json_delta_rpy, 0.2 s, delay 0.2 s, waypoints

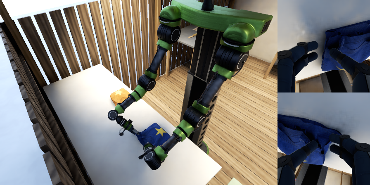R 507 -96 56, -43 23 -87, 12 -94 -31, 21, tips 0 -20 145, 12 18 147, -12 19 147. L 508 96 57, -43 -23 -87, -12 -94 31, 21, tips 0 20 145, 12 -19 146, -12 -18 146. Base. Camera 914 552 1134, -43 -61 -66, -79 62 -5

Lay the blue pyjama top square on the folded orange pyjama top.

{"right": {"position": {"x": 15.9, "y": -6.9, "z": 8.0}, "rotation": {"roll": -0.4, "pitch": -6.8, "yaw": -0.7}, "thumb": {"thumb_x": 0.0, "thumb_y": -0.9, "thumb_z": 0.5}, "index": {"index_x": 0.0, "index_y": -0.1, "index_z": 0.1}, "middle": {"middle_x": 0.0, "middle_y": -0.1, "middle_z": 0.1}}, "left": {"position": {"x": 16.6, "y": 7.3, "z": 8.1}, "rotation": {"roll": 0.0, "pitch": -7.1, "yaw": 0.7}, "thumb": {"thumb_x": 0.0, "thumb_y": -0.1, "thumb_z": 0.0}, "index": {"index_x": 0.0, "index_y": 0.4, "index_z": -0.1}, "middle": {"middle_x": 0.0, "middle_y": 0.1, "middle_z": 0.0}}, "base": {"forward": 0.3, "left": 0.0, "turn_left": 0.0}}
